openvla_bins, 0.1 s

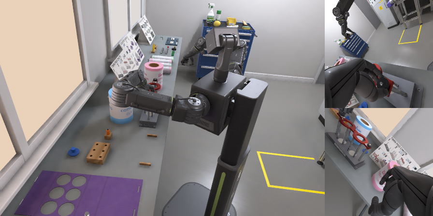R 185 -319 1768, -5 84 55, -100 -1 -8, 20, tips 14 16 91, 14 61 91, 5 36 62, -9 33 56, -18 33 50. L -82 -62 1446, -5 84 54, -65 39 -66, 21, tips 14 -20 105, 20 -55 105, 5 -52 104, -9 -36 47, -18 -35 43. Base. Camera 1735, 5 -84 -55

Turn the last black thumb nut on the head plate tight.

128 128 128 128 128 128 65 128 128 128 128 128 128 128 128 128 128 128 128 128 128 128 128 128 128 128 128 128 65 128 132 129 128 126 128 128 127 128 128 128 128 128 128 128 128 128 128
